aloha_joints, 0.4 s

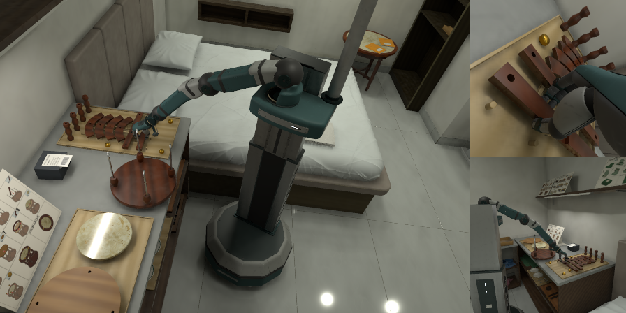R joints 83 109 31 1 -20, 148 -673 808, -20 -8 -98, 39 -92 0, 24, tips 15 27 124, 23 65 125, 6 66 125. Torso joints 930. Base. Camera 1148 271 2048, -66 -26 -71, -46 88 11
[1.444, 1.907, 0.549, 0.010, -0.346, 0.25, 0.015, 0.027, 0.124, 0.023, 0.065, 0.125, 0.006, 0.066, 0.125, 0.930, 0.000, 0.000, 0.000]

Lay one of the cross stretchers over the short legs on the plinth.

[1.444, 1.814, 0.692, -0.040, -0.346, 0.10, 0.018, 0.056, 0.113, 0.021, 0.051, 0.120, 0.005, 0.051, 0.119, 0.930, 0.000, 0.000, 0.000]
